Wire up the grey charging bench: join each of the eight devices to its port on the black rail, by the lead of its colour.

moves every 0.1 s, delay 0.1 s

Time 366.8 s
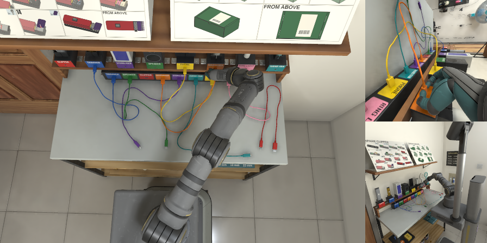C573 R531753380498575566400498498002t516529590i515549591m506538553e519690290

R500500501
R500500500
R500500499
hold
Rt499518488i504482487m500500499
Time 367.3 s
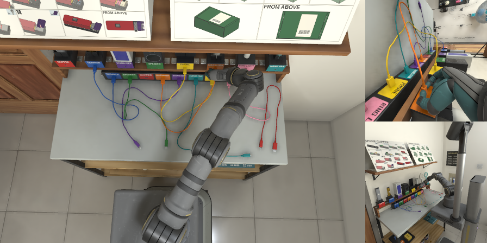C573 R531753380498575566400498499002t516529590i515549591m506538553e519689290

Rt498514491i503485490m500501498
Rt497510494i502489493
Rt499505497i501494497m500501500
Rt501500500i498500500m500499501
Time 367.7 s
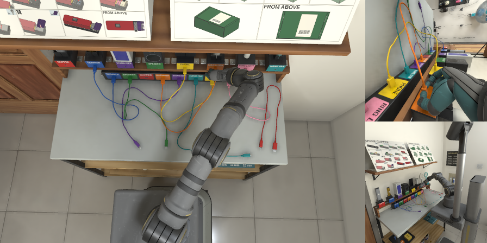C573 R532753380498575566400498499002t514529590i519548591m506539551e519689290

Rt502499501i496502500
Rt502498501i498502500m500499501
Rt501498500i499502499
Rt501497500i500503500
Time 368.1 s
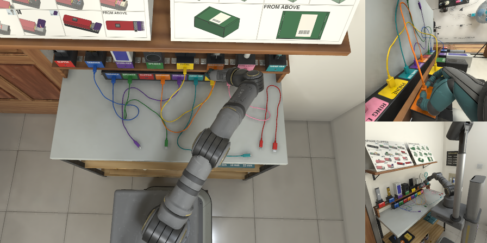C573 R531753380498575566400498499005t516527591i515551591m506537553e519689290

Rt499492500i499508500m500499504
Rt499494500i499507500m500499506
Rm500499507
Rt499499500m500500505
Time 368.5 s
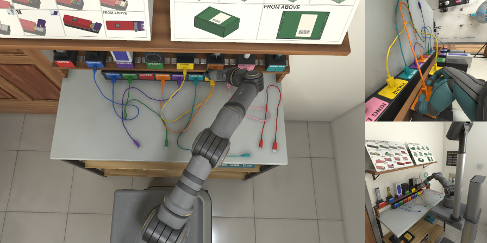C573 R531753380498575566400498499014t515520590i514558591m506536558e519689290

R500494494t499500500m500500504
R500485483
R494478473501506501500
R483478467502514502500
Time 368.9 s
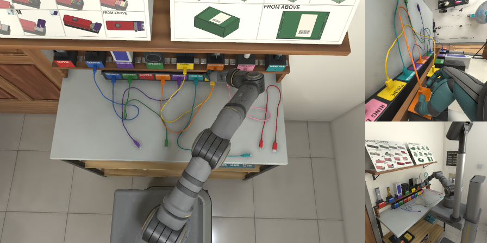C573 R531749375499574567400498501014t514520590i514558591m506536562e518680286

R473483465502521502500e479439461
R466490467503525502500
R463495470503527502500
R462499475502528501500
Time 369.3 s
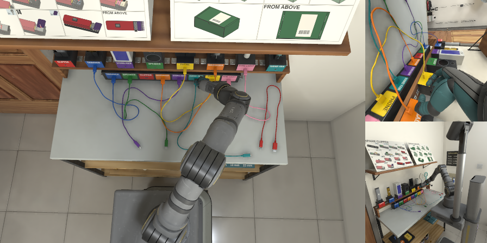C573 R520743363518571568405494531014t514520590i514558591m506536562e509659272

R464501479502528501500
R466502484502527501500
R468502487502527500500
R468501488501526500500
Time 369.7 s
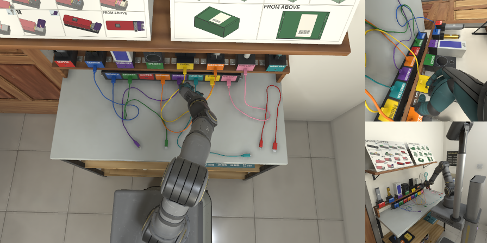C573 R507744356541569560422492562014t514520590i514558591m506536562e499652264

R468501488501525500500
R468501487501525500500
R468501486501526499500
R467502483501527499500
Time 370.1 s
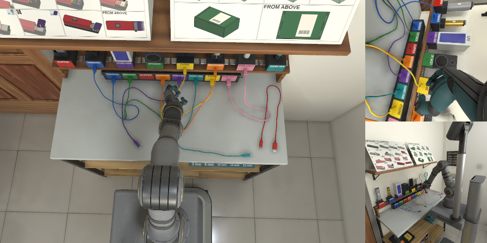C573 R495744350558568545446491584014t514520590i514558591m506536562e487650261

R466503479500528499500
R466505475499529499500
R467506473498529500500
R468507471498529500500
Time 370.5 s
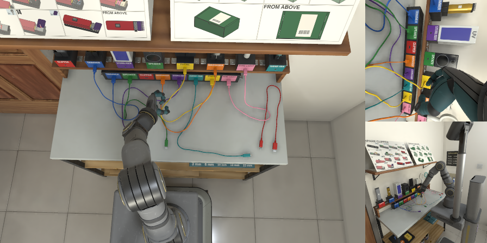C573 R483745341571567521479491597014t514520590i514558591m506536562e477651263

R470508470498529500500
R471511471498529501500
R471513473498529501500
R471517476497529502500
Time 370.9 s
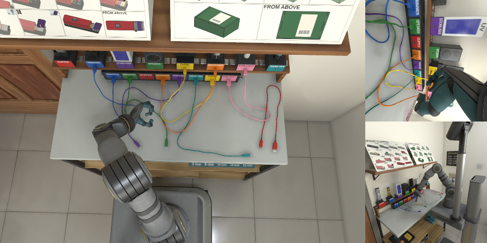C573 R471749329573568492517494598014t514520590i514558591m506536562e469657269

R471522478497529502500
R473529481498529503500
R475535484498528503500
R479538487499526503500
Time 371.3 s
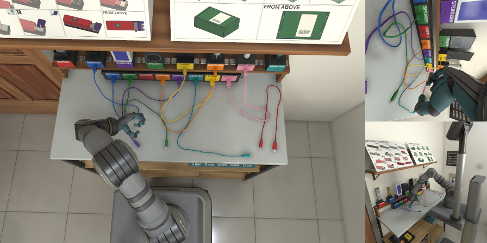C573 R460759320562569464552497585014t514520590i514558591m506536562e460668279

R482538489499523503500e482537519
R486534491499517502500
R490528493499510501500
R494518495500504501500
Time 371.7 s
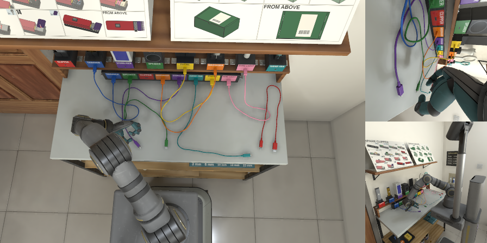C573 R453773316550570449571500570014t514520590i514558591m506536562e454681285

hold
hold
R501500500
hold
R501501500
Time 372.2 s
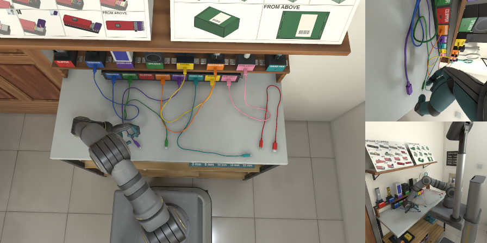C573 R452775315549570449572500570014t514520590i514558591m506536562e454683285

R503508498
R504516496500501501500
R504521496
R503521498501502501500
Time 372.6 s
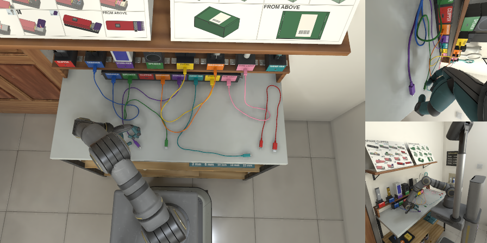C573 R453779314549571449572500569014t514520590i514558591m506536562e453685286

R502518499
R502513500
R501507500
hold
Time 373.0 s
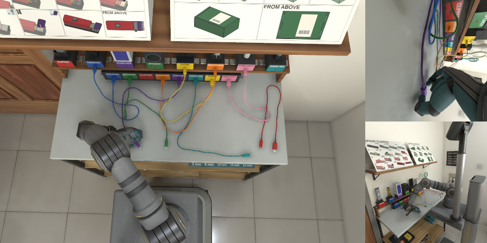C573 R454785314548571449573500568014t513520590i514558591m506536562e452689288

hold
R501502500t501503500i500497500
R501503500t501505500i500496500
hold
R500503500i500496501
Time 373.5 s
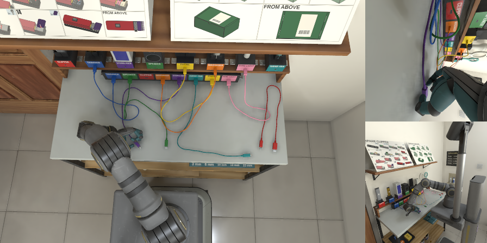C573 R454785314548571449573500568011t513523590i514558591m506536562e452689288

Ri500496501
Ri500495501
Rt501502500i501495500
Ri501495500
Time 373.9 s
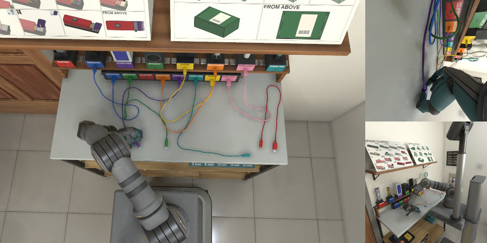C573 R454785314548572449573499568008t514525590i514556592m506536562e452689288

Ri501494500
R499501498t501502501
R499488498
R500474499499498500500i501495500
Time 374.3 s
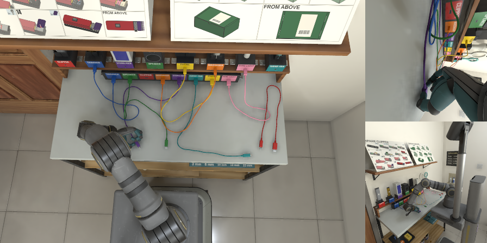C573 R454785314548572449573500568004t514528590i515552592m506536562e452688287

R500467502499491497500t500502500i501495500
R500470503500483494500t500500498i500497498
R498475504501478493500t500506495i501493495m500500498
R498477506501477492500t501512492i502488492m500500497
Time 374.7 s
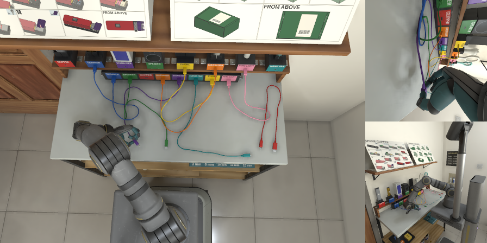C573 R453774315558569456563497578003t515527591i515549592m506536562e453680283

R498479507502476492500t502514493e493484483
R498480508502476493500t502515493i502487493m500500497e494484483
R498482509503476494500m500500497
R498483510503477494500i500486492
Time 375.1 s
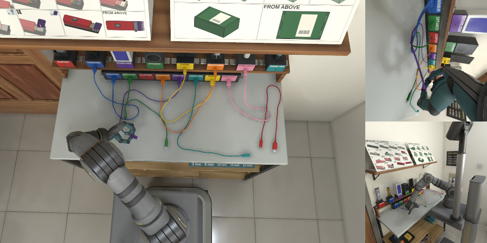C573 R453766318574564479535490593001t514529590i517549592m506536558e451673277

R498485511504477494500m500500497
R497485512504476495500
R497487513504476496500
R497488514504476497500t503515492m500501498
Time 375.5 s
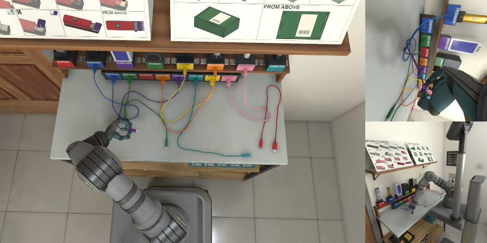C573 R452760323581558507503484599001t514528590i517548592m506536555e452668272

R498489515504476497500
R498489517504476498500
R498490517503476498500
R498491518503475499500
